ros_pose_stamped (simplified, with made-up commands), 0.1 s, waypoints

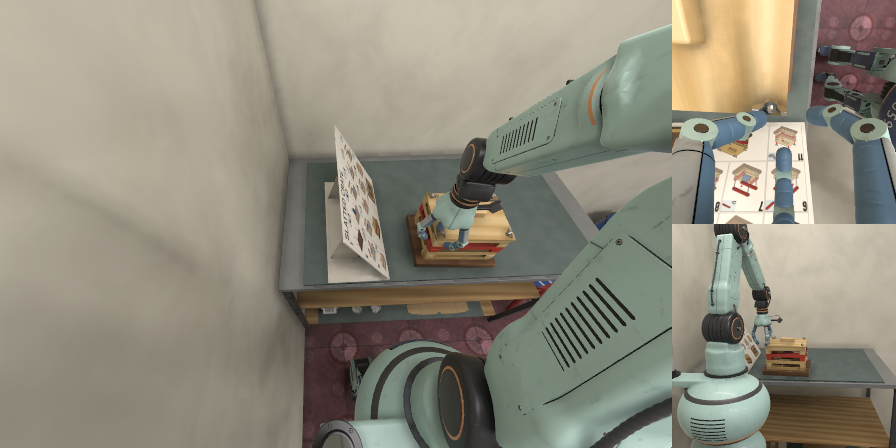R 340 -76 195, 0 0 -100, -87 50 0, 46, tips 0 -27 145, 28 16 146, -29 16 147. Base. Camera 38 207 737, 54 -3 -84, -5 -100 0
pose: {position: {x: 0.3397, y: -0.0762, z: 0.1955}, orientation: {x: 0.500, y: -0.866, z: 0.000, w: 0.001}}
gripper: {position: 0.0460}
thumb: {thumb_x: 0.0000, thumb_y: -0.0274, thumb_z: 0.1453}
index: {index_x: 0.0284, index_y: 0.0165, index_z: 0.1464}
middle: {middle_x: -0.0285, middle_y: 0.0163, middle_z: 0.1469}
base: {forward: 0.0000, left: 0.0000, turn_left: 0.000}

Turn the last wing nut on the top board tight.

pose: {position: {x: 0.3410, y: -0.0777, z: 0.1953}, orientation: {x: 0.500, y: -0.866, z: 0.000, w: 0.000}}
gripper: {position: 0.0520}
thumb: {thumb_x: 0.0000, thumb_y: -0.0355, thumb_z: 0.1466}
index: {index_x: 0.0280, index_y: 0.0165, index_z: 0.1462}
middle: {middle_x: -0.0287, middle_y: 0.0162, middle_z: 0.1469}
